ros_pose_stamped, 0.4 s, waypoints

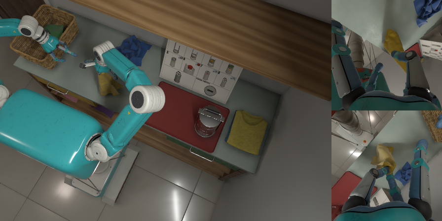R 362 -69 301, 1 34 -94, 100 -1 1, 0, tips 0 -2 123, 81 0 120, 0 4 127, -76 0 122. L 382 167 246, 4 -48 -88, 100 6 2, 30, tips 0 22 123, 96 0 108, 0 -22 123, -90 0 114. Base. Camera -44 -583 1330, 31 14 -94, 40 -92 0
right_pose: {position: {x: 0.3622, y: -0.0688, z: 0.3012}, orientation: {x: -0.699, y: -0.694, z: -0.126, w: 0.118}}
right_gripper: {position: 0.0000}
right_thumb: {thumb_x: 0.0000, thumb_y: -0.0025, thumb_z: 0.1233}
right_index: {index_x: 0.0807, index_y: 0.0000, index_z: 0.1202}
right_middle: {middle_x: 0.0000, middle_y: 0.0044, middle_z: 0.1272}
right_ring: {ring_x: -0.0756, ring_y: 0.0000, ring_z: 0.1218}
left_pose: {position: {x: 0.3821, y: 0.1669, z: 0.2462}, orientation: {x: 0.666, y: 0.704, z: -0.163, w: 0.184}}
left_gripper: {position: 0.0303}
left_thumb: {thumb_x: 0.0000, thumb_y: 0.0220, thumb_z: 0.1229}
left_index: {index_x: 0.0960, index_y: 0.0000, index_z: 0.1083}
left_middle: {middle_x: 0.0000, middle_y: -0.0217, middle_z: 0.1229}
left_ring: {ring_x: -0.0897, ring_y: 0.0000, ring_z: 0.1140}
base: {forward: 0.0000, left: 0.0000, turn_left: 0.000}

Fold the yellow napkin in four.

right_pose: {position: {x: 0.3619, y: -0.0617, z: 0.3154}, orientation: {x: -0.703, y: -0.698, z: -0.100, w: 0.093}}
right_gripper: {position: 0.0004}
right_thumb: {thumb_x: 0.0000, thumb_y: 0.0251, thumb_z: 0.1002}
right_index: {index_x: 0.0849, index_y: 0.0000, index_z: 0.1172}
right_middle: {middle_x: 0.0000, middle_y: -0.0414, middle_z: 0.0861}
right_ring: {ring_x: -0.0757, ring_y: 0.0000, ring_z: 0.1218}
left_pose: {position: {x: 0.3799, y: 0.1672, z: 0.2338}, orientation: {x: 0.644, y: 0.705, z: -0.194, w: 0.227}}
left_gripper: {position: 0.0302}
left_thumb: {thumb_x: 0.0000, thumb_y: 0.0218, thumb_z: 0.1228}
left_index: {index_x: 0.0959, index_y: 0.0000, index_z: 0.1088}
left_middle: {middle_x: 0.0000, middle_y: -0.0223, middle_z: 0.1231}
left_ring: {ring_x: -0.0931, ring_y: 0.0000, ring_z: 0.1108}
